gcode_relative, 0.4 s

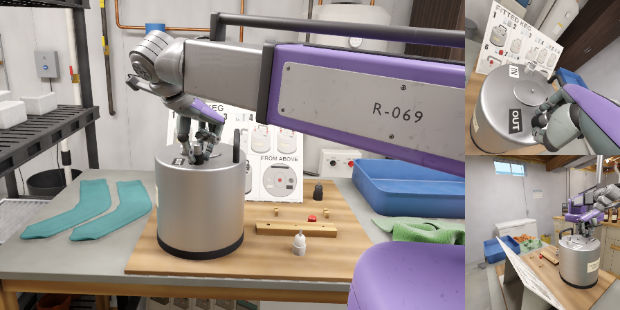R 480 448 247, 0 0 -100, 82 -57 0, 19, tips 13 30 122, 25 63 123, 5 64 123, -7 29 65, -17 31 56. Base. Camera -218 324 490, 94 7 -32, 8 -100 3

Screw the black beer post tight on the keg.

G91 G1 X1.3 Y-1.3 Z26.5 A0.0 B0.0 C0.8 S23.9
M100 (thumb) 0.5 -4.0 0.3
M100 (index) -0.8 3.9 0.2
M100 (middle) 0.0 4.7 0.4
